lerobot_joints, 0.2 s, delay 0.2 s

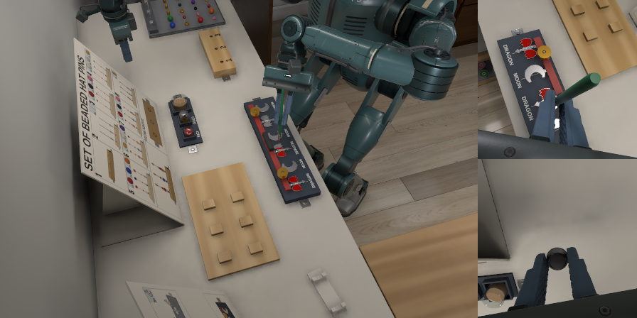R joints 110 46 -106 60 -77 95 -143, 564 -390 119, 1 0 -100, -41 -91 0, 24. L joints 107 26 -95 114 -107 100 -67, 466 101 120, 52 26 -81, 45 -89 0, 7. Torso joints 248. Base. Camera 1025 535 843, -43 -45 -78, -70 72 -3
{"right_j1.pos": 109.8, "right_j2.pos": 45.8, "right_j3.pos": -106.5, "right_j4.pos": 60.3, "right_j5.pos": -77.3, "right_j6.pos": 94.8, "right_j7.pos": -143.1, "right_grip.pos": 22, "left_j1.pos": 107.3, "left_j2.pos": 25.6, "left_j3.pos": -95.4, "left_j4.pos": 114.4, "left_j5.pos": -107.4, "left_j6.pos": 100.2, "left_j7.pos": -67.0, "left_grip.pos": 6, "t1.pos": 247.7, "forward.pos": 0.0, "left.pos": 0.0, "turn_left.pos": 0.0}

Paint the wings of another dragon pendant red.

{"right_j1.pos": 109.8, "right_j2.pos": 45.8, "right_j3.pos": -106.5, "right_j4.pos": 60.2, "right_j5.pos": -77.3, "right_j6.pos": 94.8, "right_j7.pos": -143.1, "right_grip.pos": 16, "left_j1.pos": 105.5, "left_j2.pos": 25.3, "left_j3.pos": -97.0, "left_j4.pos": 115.0, "left_j5.pos": -109.5, "left_j6.pos": 99.2, "left_j7.pos": -65.6, "left_grip.pos": 0, "t1.pos": 247.8, "forward.pos": 0.0, "left.pos": 0.2, "turn_left.pos": 0.0}
